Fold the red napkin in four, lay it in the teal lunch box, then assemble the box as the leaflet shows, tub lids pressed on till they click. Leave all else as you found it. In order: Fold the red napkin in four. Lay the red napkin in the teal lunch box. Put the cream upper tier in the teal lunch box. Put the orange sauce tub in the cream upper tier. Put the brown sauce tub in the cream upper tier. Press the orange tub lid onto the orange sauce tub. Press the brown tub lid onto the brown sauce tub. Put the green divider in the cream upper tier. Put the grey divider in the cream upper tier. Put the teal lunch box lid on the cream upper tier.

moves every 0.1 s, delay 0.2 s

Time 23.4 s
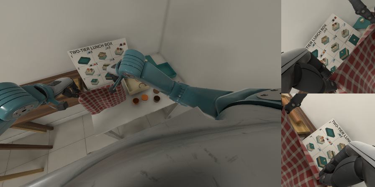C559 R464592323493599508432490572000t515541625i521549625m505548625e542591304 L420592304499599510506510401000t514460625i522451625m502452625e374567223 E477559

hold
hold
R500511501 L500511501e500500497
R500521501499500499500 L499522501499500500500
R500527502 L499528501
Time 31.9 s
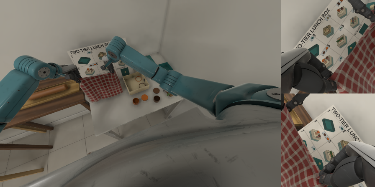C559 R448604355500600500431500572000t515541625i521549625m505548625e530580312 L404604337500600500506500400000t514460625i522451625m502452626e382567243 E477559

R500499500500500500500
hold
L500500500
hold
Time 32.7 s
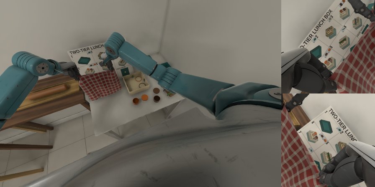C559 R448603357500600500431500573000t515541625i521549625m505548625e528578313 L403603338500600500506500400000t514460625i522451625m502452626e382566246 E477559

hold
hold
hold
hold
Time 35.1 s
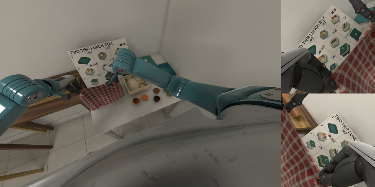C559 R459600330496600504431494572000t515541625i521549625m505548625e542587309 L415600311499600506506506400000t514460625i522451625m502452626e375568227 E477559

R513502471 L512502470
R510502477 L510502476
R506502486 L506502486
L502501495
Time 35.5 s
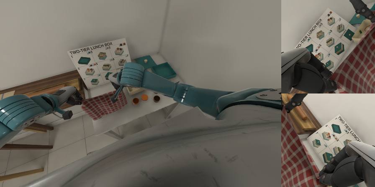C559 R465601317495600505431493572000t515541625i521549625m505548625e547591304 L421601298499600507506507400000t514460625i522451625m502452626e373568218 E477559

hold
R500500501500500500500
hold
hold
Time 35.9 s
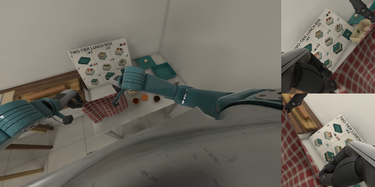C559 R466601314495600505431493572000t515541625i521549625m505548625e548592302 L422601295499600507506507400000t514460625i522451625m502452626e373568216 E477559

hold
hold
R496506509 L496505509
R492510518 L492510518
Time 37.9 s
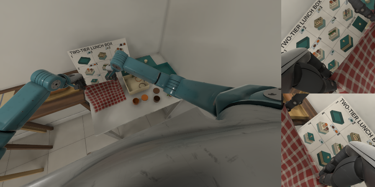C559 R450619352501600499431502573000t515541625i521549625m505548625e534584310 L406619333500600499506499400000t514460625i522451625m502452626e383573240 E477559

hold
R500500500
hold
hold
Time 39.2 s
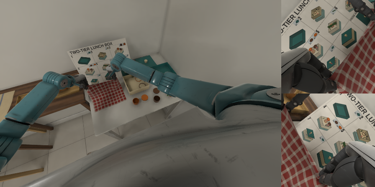C559 R446630361501600498429502570000t515541625i521549625m505548625e527581310 L402630341500600498509498400000t514460625i522451625m502452626e389575246 E477559

R499524503 L500523500503500500500
R504521493502500502500 L504520491504500500500
R508517484503500502500 L508516483503500500500
R511514478503500503500e526521490 L510512478503500501500
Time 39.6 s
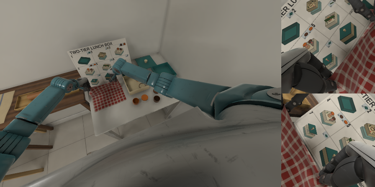C559 R445639363500600500428500570000t515541625i521549625m505548625e523580309 L401640342500600501510501400000t514460625i522451625m502452626e392577247 E477559

R512511476503500503500 L510510476504500501500
R512511476502500502500 L511510476504500500500
R512511476502500502500 L511510476503500500500
R512511476502500502500 L511510477503500500500
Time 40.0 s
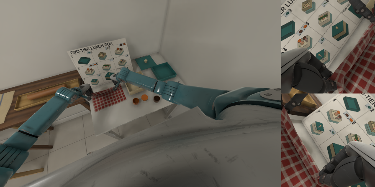C559 R449645354495600505428494569000t515541625i521549625m505548625e532588304 L405645333499600506510506401000t514460625i522451625m502452626e391583238 E477559

R512512477502500502500 L511511477503500500500
R511513478502500503500 L509514478503500500500
R510515479503500503500 L508515480504500500500
R509515482503500503500 L508516483504500500500
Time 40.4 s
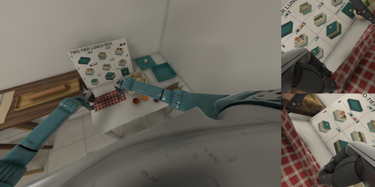C559 R454650345492599508428489569000t515541625i521549625m505548625e541595298 L410649324499599511510511401000t514460625i522451625m502452626e391587228 E477559

R508516484502500502500 L507516484504500501500
R507516486502500502500 L506515486504500501500
R506514488503500503500 L506514488503500500500e505506487
R504509492 L504509493502500500500
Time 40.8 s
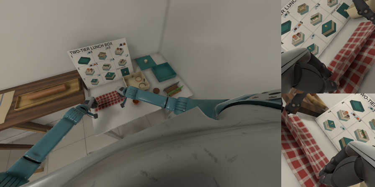C559 R457656337488599511429484569000t515541625i521549625m505548625e547600290 L413656317498599517510517402000t514460625i522451625m502452626e393591219 E477559

hold
R500500500
hold
hold
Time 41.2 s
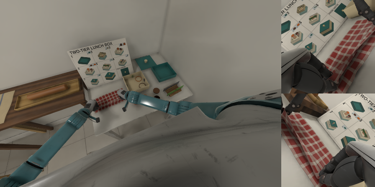C559 R458659334486598513429481568000t515541625i521549625m505548625e549602286 L415659314498598519510519402000t514460625i522451625m502452626e395593216 E477559

Rt503524489i498484492m499493495 Lt504474489i498515493m502507496
Rt502511495i499496497m499502498 Lt503488495i499504498m502498498
Rt501495499i500511501m499512500 Lt502504499i500490501m501488500
Rt501489500i500516501m501515501 Lt502510499i501486500m500485500
Rt501487501i500513500m500514501 Lt502512500i500485499m501487500
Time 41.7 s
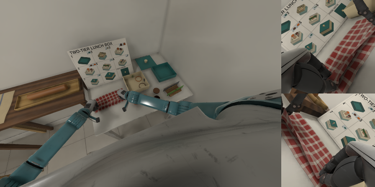C559 R459659334486598513429481568000t514542624i521551625m504550624e549602286 L415659314498598519510519402000t513459625i521450625m503450625e395593216 E477559

Rt500491500i500506499m500506500 Lt501509500i500491499m501494500
Rt500497500m500501500 Lt500503500i500498500
Ri500499500
R501500497 L501500497
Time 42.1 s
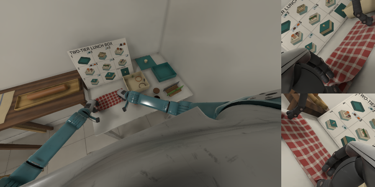C559 R459659335486598513429481568019t515530624i521564625m504564625e549602286 L415659314498598519510519402020t515470624i521435625m504436625e395593216 E477559

R504499492t500501500 L503499492
R506498488 L506498487
R507498485 L508498485
R508494484e512501494 L507494484
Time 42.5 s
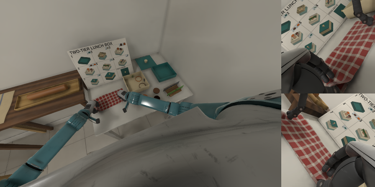C559 R460659332486598513429481568018t515530624i521563625m504563625e551602285 L415658312498598519510519402019t515470624i521437625m504436625e395593215 E477559

R507487485 L507487485
R506480487 L506479487t500497500i500501500m500501500
R506475489 L506475488t501492498i500504499m500502499
R504478492 L504479492t500500501i500500501m500501500
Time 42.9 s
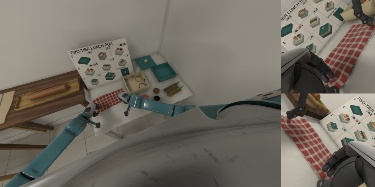C559 R463655326486598513429481568018t515530624i521563625m504563625e555603282 L419655306498598519510519402018t515470624i521437625m504436625e394593209 E477559

R502489496 L502489496t500503501i500499501
Lm500499501
hold
hold
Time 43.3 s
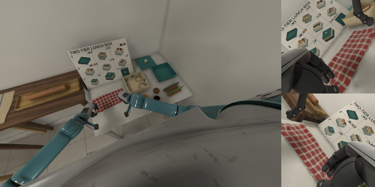C559 R464648323486598513429481568018t515530624i521563625m504563625e559603282 L420648303498598519510519402016t515469624i521437626m504437625e392591205 E477559

R500486500 L504499507499507500500t500505500i500495500m500495500
R500473500 L507498514498514500500t500510500i500490500m500490500
R500465501 L507498517497517500500t500512500i500488500m500488500
R500466500 L507499516497519500500
R500477500 L507500515497520500500
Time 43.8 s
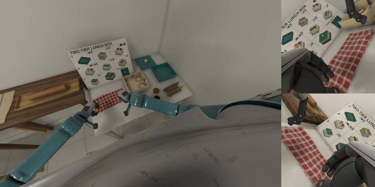C559 R464642323486598514429480568018t515530624i521563625m504563625e559603283 L421647306499598518500518402027t515474625i521432626m504432626e389589209 E477559

L506500515497520500500
L506500516496520500500
L507500516496520501500
L508500515497520501500
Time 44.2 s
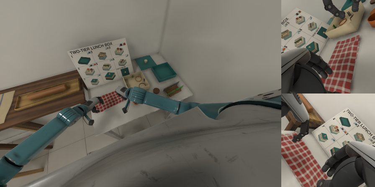C559 R464633323486598513429481568018t515530624i521563625m504563625e559602285 L425647312503599513473513405043t515482625i521424626m504424626e384582221 E477559

L508501515497520501500
L507501515497519501500
L507501516497519502500
L508501515498520502500
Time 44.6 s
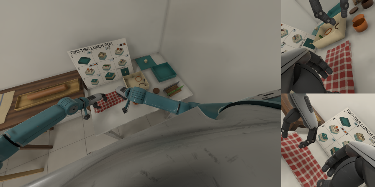C559 R464633323486598513429481568018t515530624i521563625m504563625e559602285 L427648318504600507446508416044t515483625i521424626m504424626e382573237 E477559

L508500515498520502500
L508501515498520502500
L508502515498520502500
L508506515499517502500
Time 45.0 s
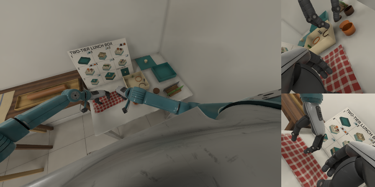C559 R464633323486598513429481568018t515530624i521563625m504563625e559602285 L430648325503600503425504434044t515483625i521424626m504424626e388571248 E477559

L507509513499512502500
L505507508500506501500
L502502503500502501500
hold
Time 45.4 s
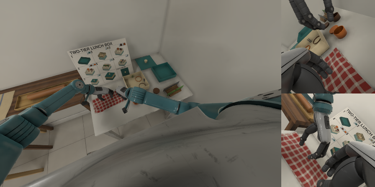C559 R464633323486598513429481568018t515530624i521563625m504563625e559602285 L433651331501600500411500454044t515483625i521424626m504424626e399573259 E477559

hold
hold
L500510500
L500518500
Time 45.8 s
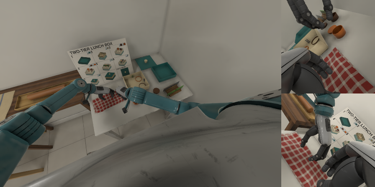C559 R464633323486598513429481568018t515530624i521563625m504563625e559602285 L434651331500600500410500456044t515483625i521424626m504424626e401573260 E477559

L500519500
L500516500
L500513500
L500510500
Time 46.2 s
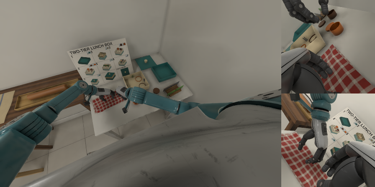C559 R464633323486598513429481568018t515530624i521563625m504563625e559602285 L434656331500600500410500455044t515483625i521424626m504424626e406576261 E477559

L500506500
hold
hold
Lt500495500i500503500m500503500
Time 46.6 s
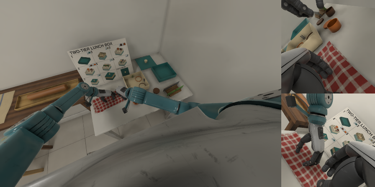C559 R464633323486598513429481568018t515530624i521563625m504563625e559602285 L434660332500600500410500456043t515483625i521425626m504424625e410577263 E477559

Lt500493500i500506500m500505500
R500500500 L499503499m500505500
Lt500494500i500506500m500505500
Lt500495500i500506500m500505500
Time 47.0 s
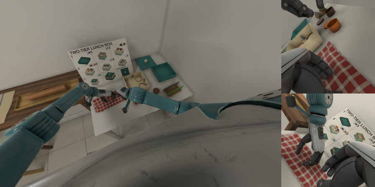C559 R464633323486598513429481568018t515530624i521563625m504563625e559602285 L434660332500600500410500455036t515479625i521428626m504427625e410577263 E477559

Lt500495500i500506500m500505500
Lt500494500i500506500m500505500
Lt500494500i500506500m500505500
L499504499t500494500i500506500m500505500
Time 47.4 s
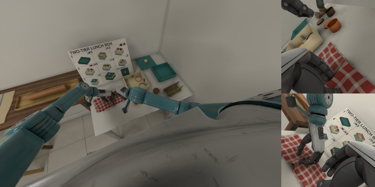C559 R464633323486598513429481568018t515530624i521563625m504563625e559602285 L434660332500600500410500455024t515473625i521435626m504434625e410577263 E477559

Lt500494500i500506500m500505500
Lt500494500i500506500m500505500
L498503498t500493499i500507499m500505500
Lt500493499i500507499m500505500
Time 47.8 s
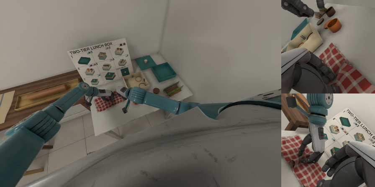C559 R464633323486598513429481568018t515530624i521563625m504563625e559602285 L434660332500600500410500455011t515467625i521441626m504440625e410577263 E477559

Lt500493499i500507499m500505500
L499503499m500505500
Lt501498500i500501500m500506500
Lt501498499m500506499
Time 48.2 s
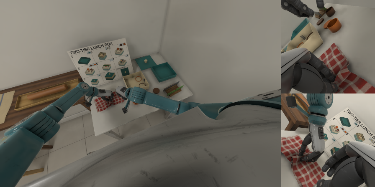C559 R464633323486598513429481568018t515530624i521563625m504563625e559602285 L434660332500600500410500455002t514463625i521447626m504445626e410577263 E477559

Lm500504499
Lt501486496i499509497m500503498
Lt502476491i499515494m500506496
Lt503469487i498519491m500508495
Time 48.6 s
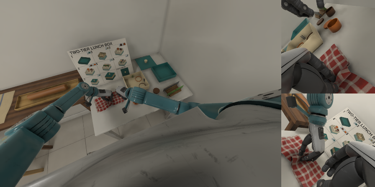C559 R464633323486598513429481568018t515530624i521563625m504563625e559602285 L434660332500600500410500456001t515464625i521447626m504449626e410577263 E477559

hold
hold
hold
hold
R510501495498498499500 L499482499
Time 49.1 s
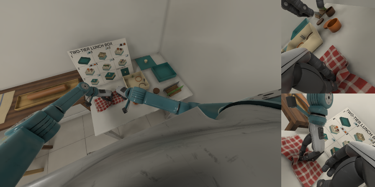C559 R464633323486598513429481568018t515530624i521563625m504563625e559602285 L434660332500600500410500456000t515461625i522448626m503449625e410577263 E477559

R521502490497495497500 L499459499
R530502485496491495500e532490508 L499445499
R535501482495489494500e536486510 L500444499
R538498481495489493500e537484509 L499446500500498499500
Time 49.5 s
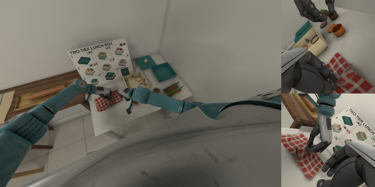C559 R470633320488599510426485565018t515530624i521563625m504563625e563601285 L434649332499600500410500455000t515460625i522448626m503450624e402574260 E477559

R537495481495489493500 L497451500500494499500
R533493482495490494500 L493462500499488500500
R527492485496492495500 L488472502499484500500e481481491
R517495491 L484478503500481499500
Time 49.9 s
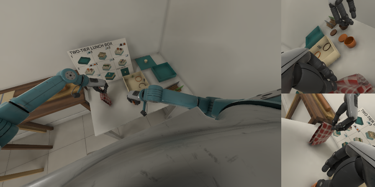C559 R486632312497600503415496553018t515530624i521563625m504563625e578595289 L433628331500600501413500450000t514460624i522448626m503450624e390564257 E477559

R506498497 L481480503500480499500t504473488
L480481503500481499500
L480481503500481500500
L480481503500480500500
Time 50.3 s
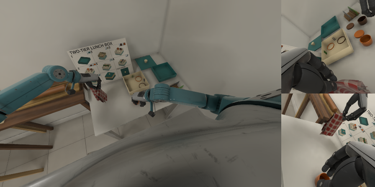C559 R492630309500600500413500549018t515530624i521563625m504563625e585590290 L426618332500600500430500428000t514460624i522448626m503450625e382557252 E477559

L480481503500480500500
L480481503500481500500
L481481503500481500500
L480479503500482500500
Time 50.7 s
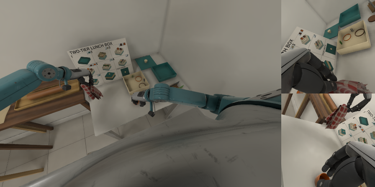C559 R491630309500600500413500549018t515530624i521563625m504563625e585590290 L417610334500600500453500412000t514460624i522448626m503450625e378553248 E477559

L480480502500485500500
L487487502500491500500
hold
hold
